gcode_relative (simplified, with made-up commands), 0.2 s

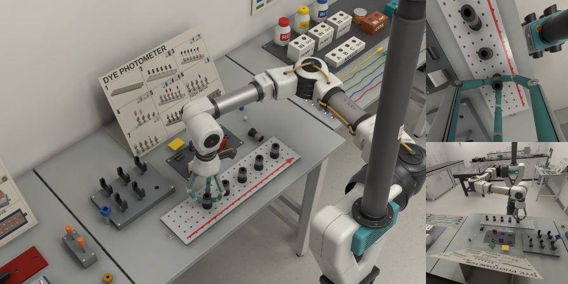R 480 82 53, 0 0 -100, -65 76 0, 17, tips 0 -14 198, 16 3 199, -11 10 199. Base. Camera -278 705 1406, 51 -43 -75, -65 -76 0

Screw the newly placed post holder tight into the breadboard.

G91 G1 X0.2 Y-0.3 Z0.0 A0.0 B0.0 C-5.9 S21.0
M100 (index) -1.2 1.3 0.0
M100 (middle) -0.5 -1.6 0.1
